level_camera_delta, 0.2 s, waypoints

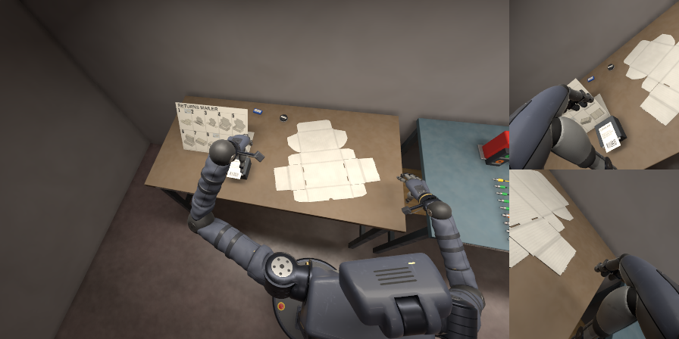R 601 1070 405, 9 95 29, -15 -27 95, 96, tips 15 -12 123, 21 106 124, 4 106 125, -13 107 122, -28 104 102. L -108 732 432, 0 100 0, -23 0 -97, 96, tips 15 12 123, 21 -106 124, 4 -106 125, -13 -107 122, -28 -104 102. Base. Camera 2022, -9 89 45, 99 10 0

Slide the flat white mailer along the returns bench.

R490504496496505512500t500500500i500500500r500500500l500500500 B500500500
